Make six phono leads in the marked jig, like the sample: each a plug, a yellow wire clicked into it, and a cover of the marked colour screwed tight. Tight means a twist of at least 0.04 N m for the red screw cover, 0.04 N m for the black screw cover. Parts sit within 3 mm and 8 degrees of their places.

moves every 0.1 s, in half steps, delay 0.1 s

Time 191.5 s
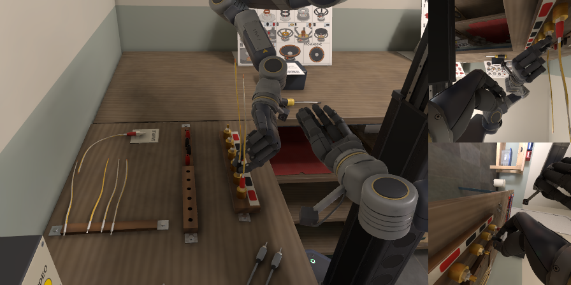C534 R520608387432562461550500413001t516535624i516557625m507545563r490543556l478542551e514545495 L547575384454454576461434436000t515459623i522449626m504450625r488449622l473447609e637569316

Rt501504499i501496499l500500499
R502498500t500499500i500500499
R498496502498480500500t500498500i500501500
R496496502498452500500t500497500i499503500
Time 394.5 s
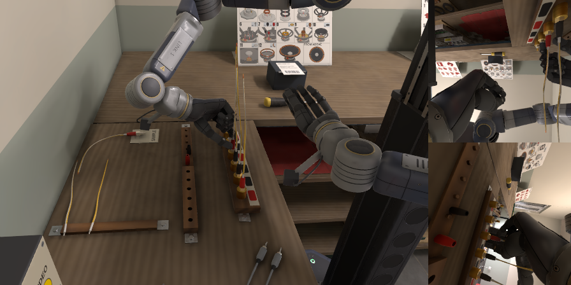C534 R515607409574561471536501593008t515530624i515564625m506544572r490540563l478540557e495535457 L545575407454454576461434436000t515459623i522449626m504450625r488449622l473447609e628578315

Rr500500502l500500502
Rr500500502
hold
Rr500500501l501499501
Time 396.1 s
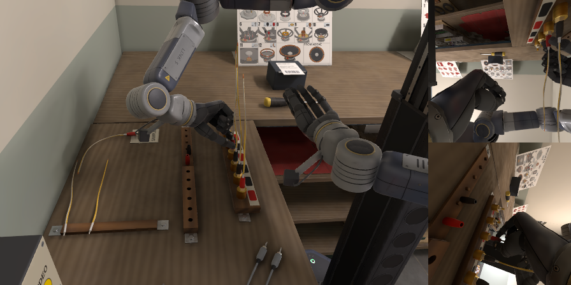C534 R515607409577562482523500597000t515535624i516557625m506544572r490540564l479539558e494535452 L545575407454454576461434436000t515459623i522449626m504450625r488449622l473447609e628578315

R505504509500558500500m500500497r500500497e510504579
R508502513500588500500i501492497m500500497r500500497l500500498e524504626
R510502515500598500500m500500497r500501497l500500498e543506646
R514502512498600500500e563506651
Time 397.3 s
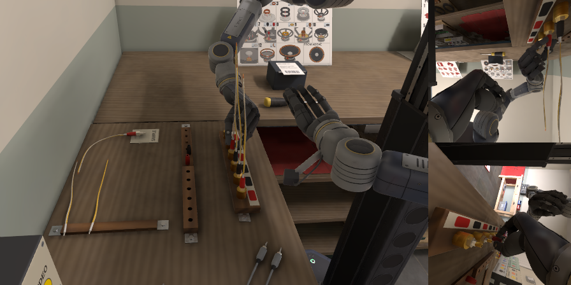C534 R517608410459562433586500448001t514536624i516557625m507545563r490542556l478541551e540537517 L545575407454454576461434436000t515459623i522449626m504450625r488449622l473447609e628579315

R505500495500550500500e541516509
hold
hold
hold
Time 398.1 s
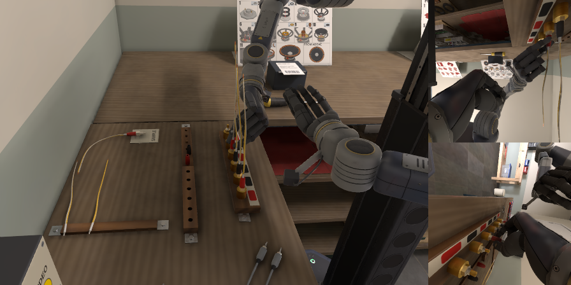C534 R517608410437561453560500420001t515536624i516558626m507545562r490542556l478542551e550539520 L545575407454454576461434436000t515459623i522449626m504450625r488449622l473447609e628578315

R493500507500434500500t500497500i500502500r500499500
R489498507500416500500t500496500i499503500e412482471
R489498505500406500500r500501500
R488498500500402500500t500499500i499503500m500500501r500500501l500500501
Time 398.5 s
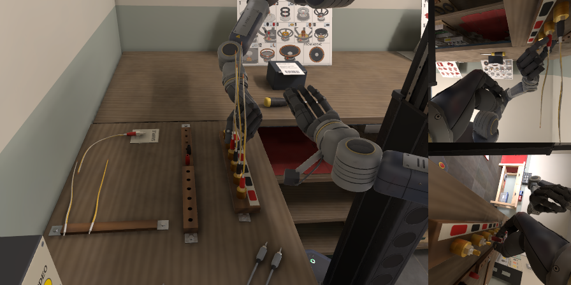C534 R517608410462562431588500452005t514533624i516560626m507545562r490541556l478542551e539536517 L545575407454454576461434436000t515459623i522449626m504450625r488449622l473447609e628578315

R488498498500400500500m500500502r500499504
R489500495502400500500t501500500m500499507r500499503l501498505
R491500493502400500500t501499500m500499504r500499506l500499503
R491500491502400500500m500499507l501497504
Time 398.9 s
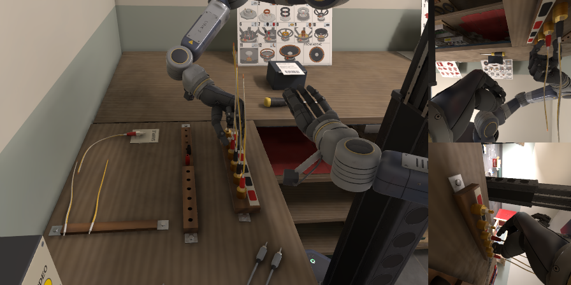C534 R516607410520561424597500525008t514531624i515563626m507545565r490541559l478541553e512536497 L545575407454454576461434436000t515459623i522449626m504450625r488449622l473447609e628578315

R493502491502400500500m500500505r500499503l501498503
R495502489500400502500m500500505r500500502l501499503
R497502488500400502500r500500502e465490347
R499500490502426502500
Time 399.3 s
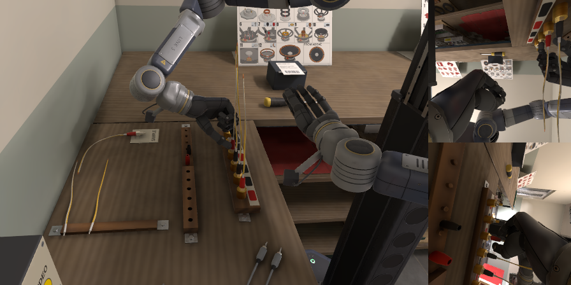C534 R515607409567561458553500585008t515530624i515563626m507544572r490540564l479538558e496535465 L545575407454454576461434436000t515459623i522449626m504450625r488449622l473447609e628578315

R501500496502468502500r500500502l500500501
hold
Rm499500501l500501501
hold
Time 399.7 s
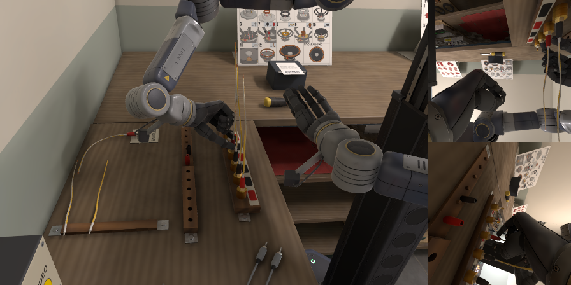C534 R515607409577561482523500597008t515530624i515563626m507544574r490540566l479538559e494534451 L545575406454454576461434436000t515459623i522449626m504450625r488449622l473447609e628578315

hold
Rt500504500i501493499
hold
R502502502t500504500i501494500
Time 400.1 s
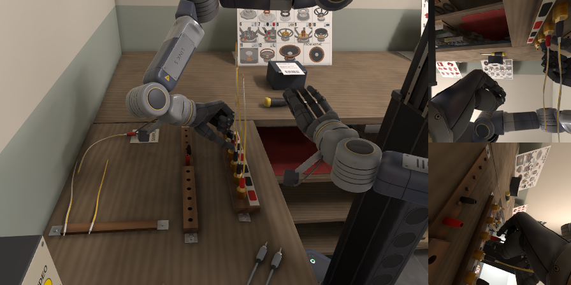C534 R515607409577562482523500597006t515531624i515562626m506544574r490540566l479539560e494534451 L545575407454454576461434436000t515459623i522449626m504450625r488449622l473447609e628578315

R502502502500506500500t500504500
R505502507500540500500t500502499i500498499r500500499
R507502511498578500500t501506498i501493497m500500497r500500497l500500498
R510502515498596500500t502507498i501492497
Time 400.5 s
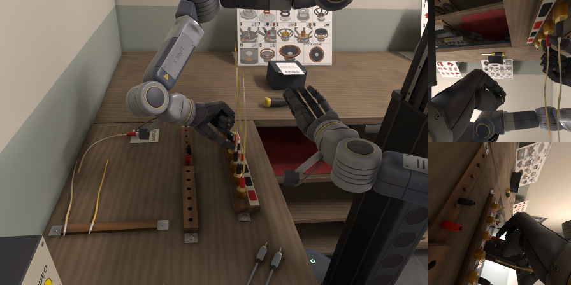C534 R516607409574562473535499594002t514534624i516558626m506544574r490540566l479539560e495535456 L545575406454454576461434436000t515459623i522449626m504450625r488449622l473447609e628578315

R512500515500600500500t502508498m501500497r500500497l501500497
R513500510500600500500m501500497r500500497e575504646
R515500506500600500500m500500497r500500497l501501498e592500636
R514500502500600500500t503508498m500500497r500500497l500500498
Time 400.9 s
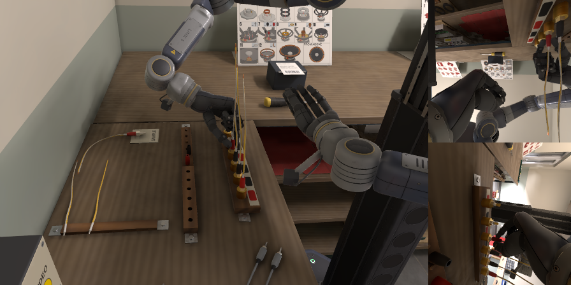C534 R516608410535562430589500545001t514534624i516556625m507544571r490540562l479539556e506536489 L545575407454454576461434436000t515459623i522449626m504450625r488449622l473447609e628578315

R514500500500598500500
R516500498500598500500m500500497r500501497l500500498
R516502496500598500500
R513502494500594502500m500500497r500501498l500501498
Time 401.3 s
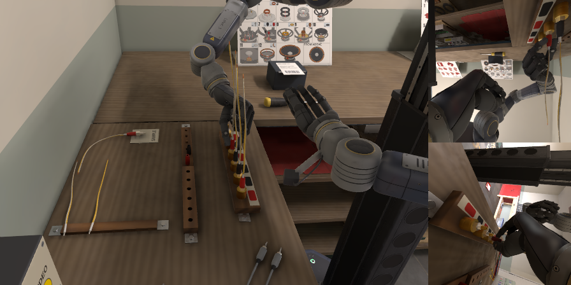C534 R517608410478562425596500472001t514535624i516557625m507544568r490540559l479540554e532537513 L545575407454454576461434436000t515459623i522449626m504450625r488449622l473447609e628578315

R511502493500588502500e588516529
R507500495500560500500t503508498m500500497r500501499l500501498e554518513
R502500498500524500500
R500500500
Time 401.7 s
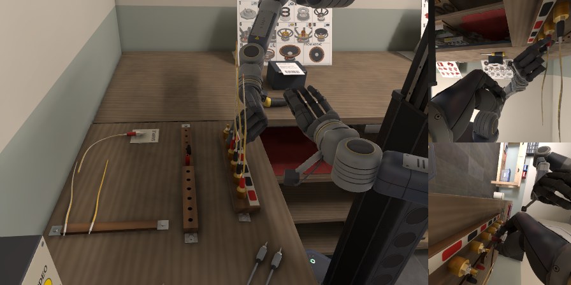C534 R518608410438562451562500421001t514535624i516557625m507544564r490541557l478541552e550539520 L545575407454454576461434436000t515459623i522449626m504450625r488449622l473447609e628579315

Rm500501499r499501499
hold
Rt502505498i501494498
Rt500502499i500498499m500499500r501500500
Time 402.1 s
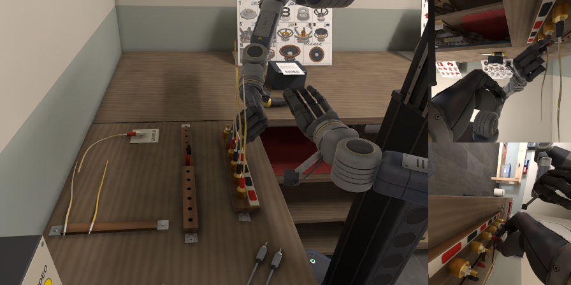C534 R517608410437562452560500420001t515535624i516557625m507545562r490542556l478541551e550539520 L545575407454454576461434436000t515459623i522449626m504450625r488449622l473447609e628579315

R500498500500494500500t500499500i500501500
R499500504500466500500t500498500i500502500e477488497
R495498507500434500500t500497500i499503500
R491496505500416500500t500497500i499503500e412482471
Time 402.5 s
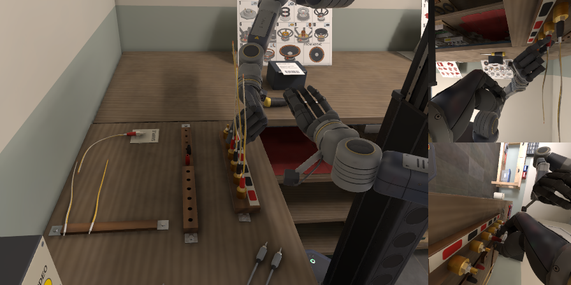C534 R518608410443562446569500427003t514534624i516559625m507544563r491542556l478541551e548538520 L545575407454454576461434436000t515459623i522449626m504450625r488449622l473447609e628579315

R488498503500406500500m500500502r500499501l500500501e383486448
R486500502500402500500i500502500m500499505r499499502l501498503e372496425
R488500500500400500500t501499500m500499504r499499506l500498505e371500403
R489498495500400500500m500500507r499499504l500499503e379498386
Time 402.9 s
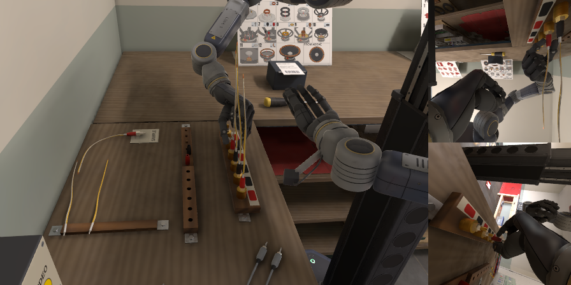C534 R516607410490561422599500488007t514531624i515562625m507544565r491541557l478541552e525536509 L545575407454454576461434436000t515459623i522449626m504450625r488449622l473447609e628578315

R491500493502400500500r500500503l500500502e391496369
R493502491502400502500m500500503r500500502l501500502e407494356
R493500491502400502500m499500502r500500502
R495500489502400500500m499500502r500500502l500500502
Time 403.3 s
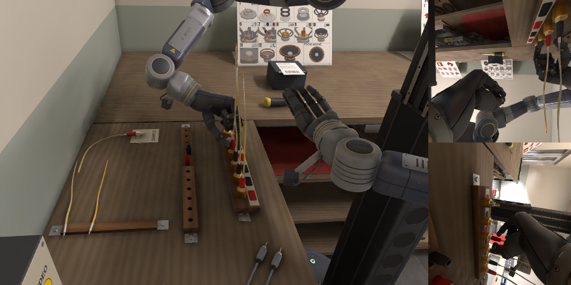C534 R516607410547561436580500559008t515530624i515563625m507543571r490541562l478539556e502535481 L545575407454454576461434436000t515459623i522449626m504450625r488449622l473447609e628578315

R497502488500402500500m500500502r500500502l500500502
R501502490500428502500m500500502r500500502
R502500498502466502500r500500502l500500501
R502502504
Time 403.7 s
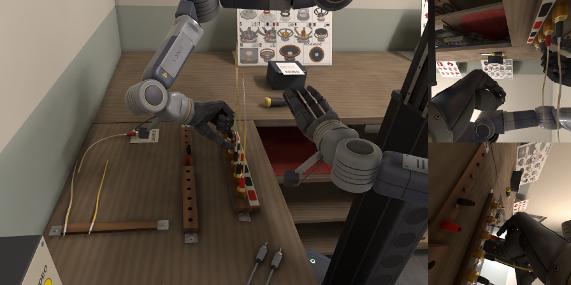C534 R515607409577561479526501597008t515530624i516563625m506543573r490540565l478539559e494534453 L545575406454454576461434436000t515459623i522449626m504450625r488449622l473447609e628578315

hold
Rl501500501
hold
Rt500504500i500495500
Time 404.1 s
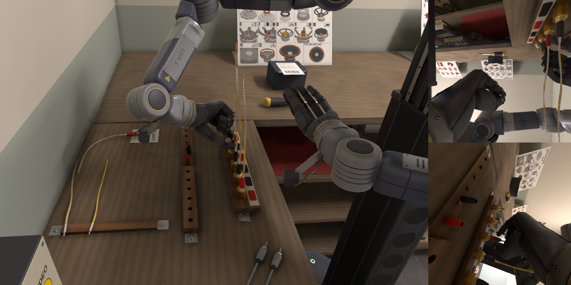C534 R515607409577561482522500597008t515530624i516563625m506543574r490540566l478539559e494534451 L545575407454454576461434436000t515459623i522449626m504450625r488449622l473447609e628578315

hold
R502498502500500502500i501495500
Rt500503500i501495500
R502502504500510500500t500503500
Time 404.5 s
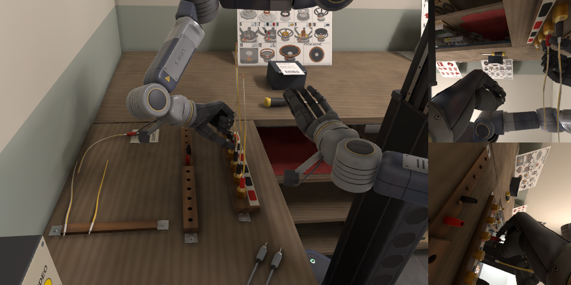C534 R516607409577562483522500597002t515534624i516559626m506543574r490541566l479539560e494534451 L545575407454454576461434436000t515459623i522449626m504450625r488449622l473447609e628578315

R505502507498546500500t500501500i500497499
R507502511498582500500t501506498i501493497m500500498r500500498l500500498
R508502515500598500500t501508497i501492496m500500497r500500497e538506644
R510500513500600500500t502509497i501491497m500500497r500500497l501500497e557498648
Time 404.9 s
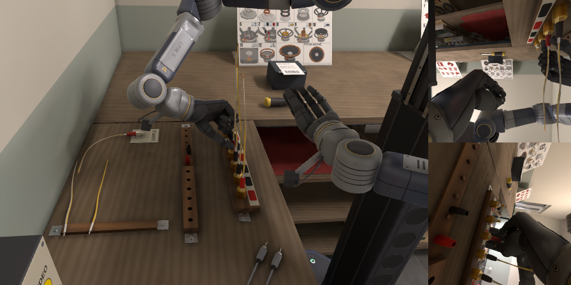C534 R516608409567562458553500585001t514534624i516557625m506543574r490541566l479539559e496535465 L545575406454454576461434436000t515459623i522449626m504450625r488449622l473447609e628578315

R513500508500600500500i501492498m500500497r500500497
R515500506498598500500m500500497r500500497l501500497
R515500504498598500500m500500497r500500497
R516500500500600500500
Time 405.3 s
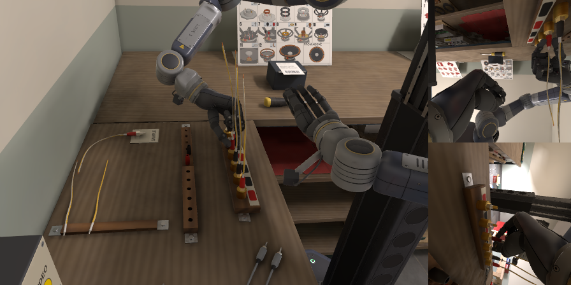C534 R516608410520562424597500525000t514535624i516557626m506543570r490540562l479539556e512536497 L545575407454454576461434436000t515459623i522449626m504450625r488449622l473447609e628578315

R516500498500600500500m500500497r500500497l500500498
R514500496500598500500
R513502494500592500500t503508498m500500497r500501497l500501498
R511502493500586502500e582516524
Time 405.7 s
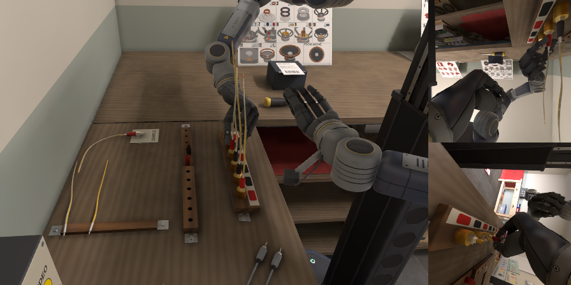C534 R517608410462562431588500452000t514535624i516557626m506544566r490540559l479539553e539537517 L545575407454454576461434436000t515459623i522449626m504450625r488449622l473447609e628578315

R507500495500558502500m500501497l500501499e548516510
Rr499501499l500501499
R500502500500502500500
hold
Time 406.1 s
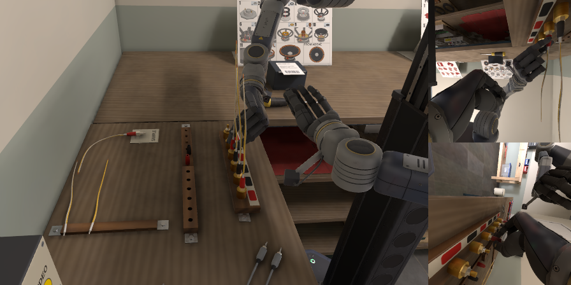C534 R518608410437561453560500420001t515535624i516557626m506545563r490541557l479541552e550539520 L545575407454454576461434436000t515459623i522449626m504450625r488449622l473447609e628578315

Rr500502499l500501499
Rt501505499i501494498r500501499
R502498500t500501500i500498500r500499500l500499500
R500498502500492500500t500499500i500501500l500499501
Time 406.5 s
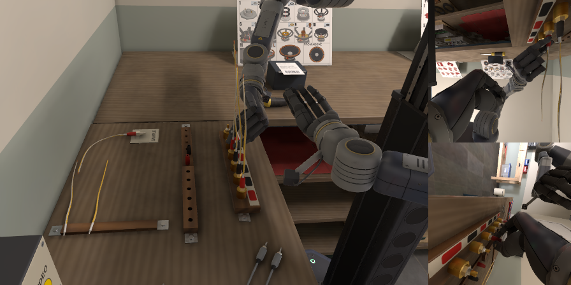C534 R517608410437561453560500420001t515535624i516557626m506545563r490543556l478542551e550539520 L545575407454454576461434436000t515459623i522449626m504450625r488449622l473447609e628578315

R497500504500462500500t500498500i500502500e475488497
R493498507500432500500t501497500i500503500
R491496505500414500500t500496500i499503500e405482468
R488498503500406500500t500499500e380486447
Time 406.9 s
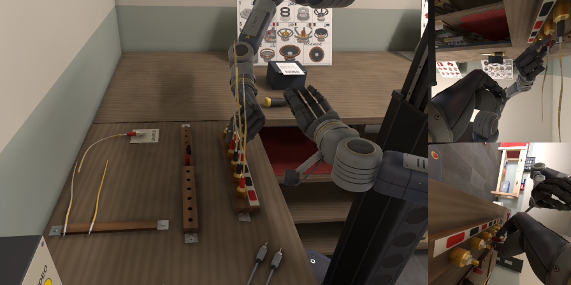C534 R517608410452561437579500439005t515533624i516560626m506545563r490541556l478541552e545537519 L545575407454454576461434436000t515459623i522449626m504450625r488449622l473447609e628579315

R488498500500402500500i500503499m500500502r500500502l501500502
R490500497502400500500t500500501i500502499m500497504r500500504l501499504
R489500495502400500500t500499500m500499507r500499503l500499503
R491500493502400500500m500500504r500499505l501498503
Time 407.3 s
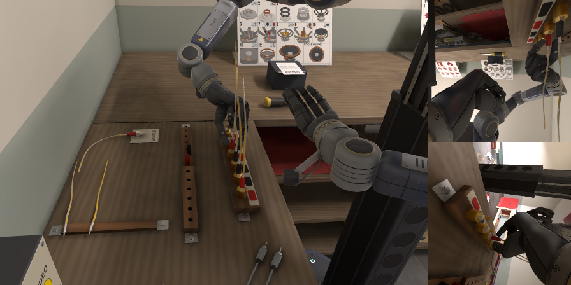C534 R516607410506561421600500508007t515531624i515563625m506544565r490541559l478541553e518535503 L545575407454454576461434436000t515459623i522449626m504450625r488449622l473447609e628578315

R493500493502400500500m500500503r500499504l501498503
R493502491500400502500m500500502r500500504
R495502489500400502500m500500502r500500502l500500502
R499502488502402502500m500500502r500500502e467490351
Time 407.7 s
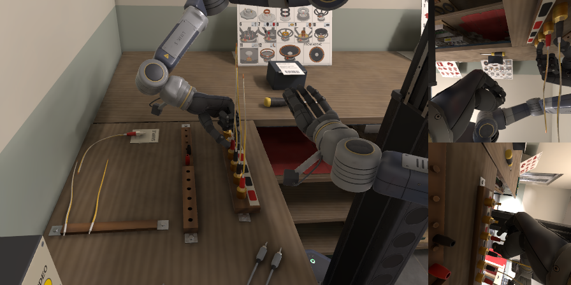C534 R515607410558561447567501574008t515530624i515564625m507543570r490540564l479538557e498535473 L545575407454454576461434436000t515459623i522449626m504450625r488449622l473447609e628578315

R501502492502430502500m500500502e485490395
R502500498502470502500m500500502l500501501e496496456
R502502504m500500502
Rm500501502
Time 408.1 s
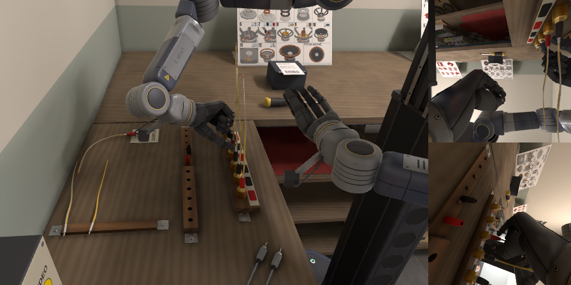C534 R515607409577562482523500597008t515530624i515564625m507543572r490540566l478539559e494534451 L545575406454453576461434436000t515459623i522449626m504450625r488449622l473447609e628578315

hold
hold
Rt500504500i500496500
hold
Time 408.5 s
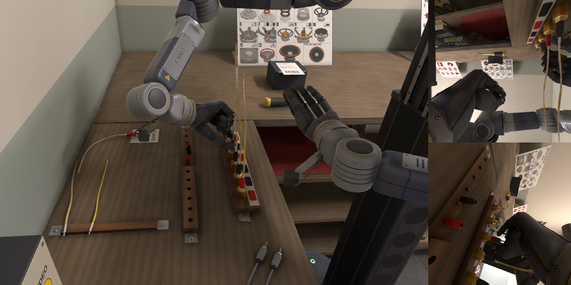C534 R515607409577562482523500597008t515530624i515564625m507543574r490540566l478539559e494534451 L545575407454454576461434436000t515459623i522449626m504450625r488449622l473447609e628578315

Rt500504500i500495500
Rt500504500i501495500
Rt500504500i501495500
Rt500501499i500498499
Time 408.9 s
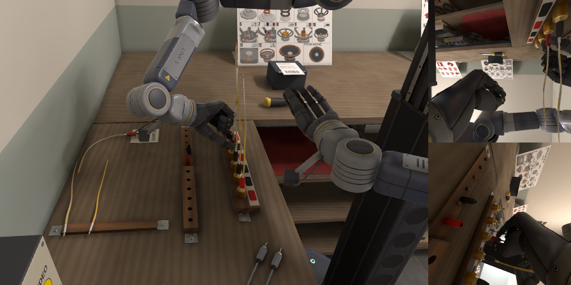C534 R515607409576562482523500597002t515535624i516559626m507544574r490540566l478539559e494534451 L545575407454454576461434436000t515459623i522449626m504450625r488449622l473447609e628578315

Rt501505498i501494498m500500498r500501499l501500499
Rt501508497i501492497m500500497r500500497l501500497
Rm500500497
Rm500500497r500500497l501500497
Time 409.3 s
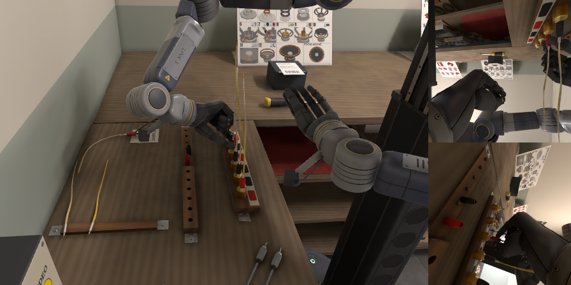C534 R515607409576562482523500597000t515535624i516557625m507544573r490540565l479539558e494534451 L545575407454454576461434436000t515459623i522449626m504450625r488449622l473447609e628578315

R502500504500512500500m500500497r500500497
R505502507500550500500m500500497r500500497l500500498
R508502513498584500500m500500497r500500497l500500498
R508502515498598500500e538506644
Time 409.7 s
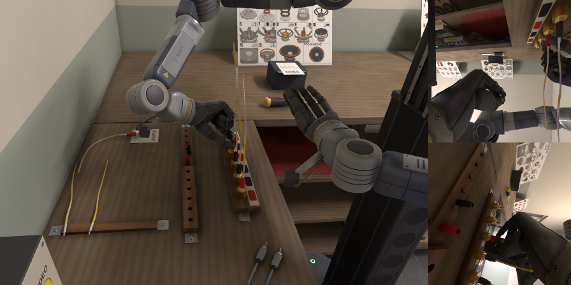C534 R516607409572562470539500592000t515536624i516558625m507544569r490540561l479539555e495535458 L545575406454454576461434436000t515459623i522449626m504450625r488449622l473447609e628578315

R512502513498600500500m500500497r500501497l500501498e557500646
R513500508500600500500e579504645
R515500506500598500500t503508498m500500497l500501498e598506637
R517502504500598500500
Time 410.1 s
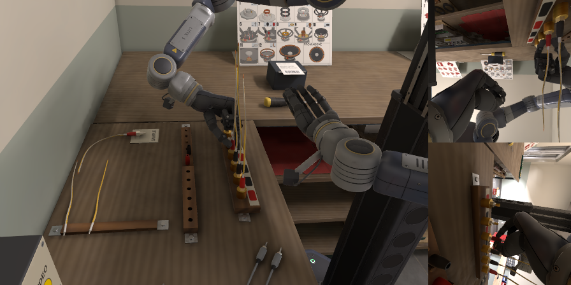C534 R516608410532562428591500541000t514536624i516558625m507544566r490540558l479540552e507535490 L545575407454454576461434436000t515459623i522449626m504450625r488449622l473447609e628578315

R516500500500600500500m500501498r499501499l500501499
R516500498500600500500
R514502496498598500500
R513502494500592500500r500502499
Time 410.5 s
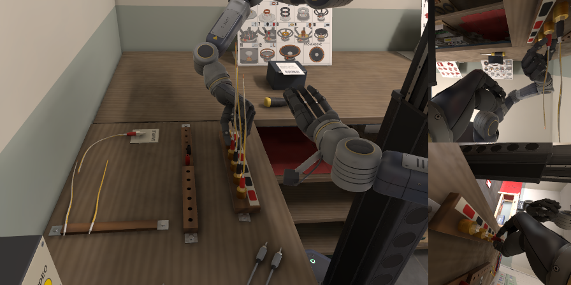C534 R517608410474562426595500467001t515536624i516558625m507545563r490541556l478541551e533536514 L545575407454454576461434436000t515459623i522449626m504450625r488449622l473447609e628578315

R511502493502584500500e578516524
R505500495500554502500
hold
R502502500500502500500
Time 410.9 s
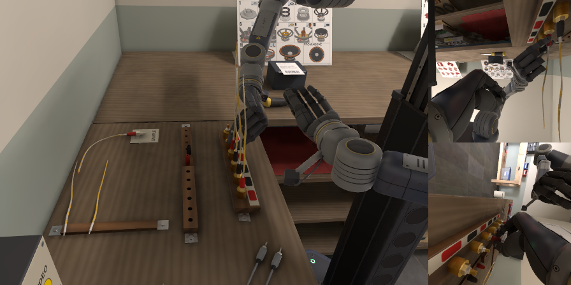C534 R517608410437561452561500421001t515536624i516558625m507545563r490543556l478541551e550539520 L545575407454454576461434436000t515459623i522449626m504450625r488449622l473447609e628579315

hold
hold
R500500500t501504499i501495498
R500498500500494500500t500501500i500499500
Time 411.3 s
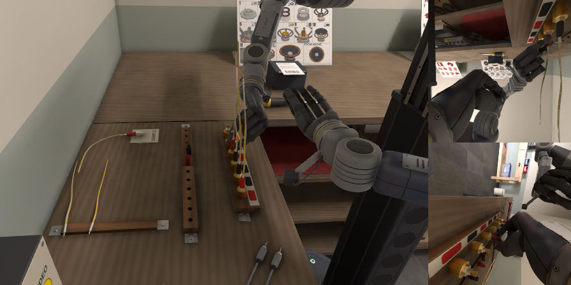C534 R517608410437561453560500420001t515536624i516558625m507545563r490543556l478541551e550539520 L545575407454454576461434436000t515459623i522449626m504450625r488449622l473447609e628578315

R499500504502464500500t500499500i500501500e475486497
R495498507500434500500t500498500i500502500e444482485
R489498505500416500500t500496500i499503500
R486498504500406500500t500497500e383486448
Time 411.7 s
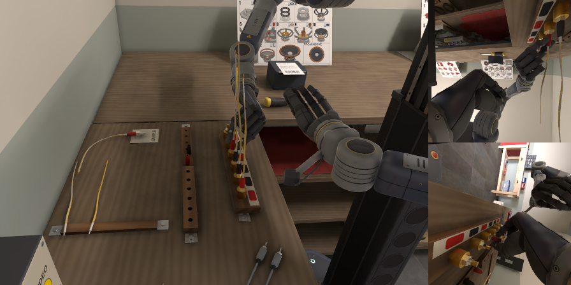C534 R517607410451562438578500438003t515534624i516560626m507545563r490543556l478541551e545537519 L545575407454454576461434436000t515459623i522449626m504450625r488449622l473447609e628578315

R488498501500402500500m500500501r500499501l500500501
R490498497500400500500i500501500m500498503r500498504l500500503
R489500495500400500500i500501500m500498504r500499503l500499503
R491502495502400500500t500499500m500498505r500499507l501497504
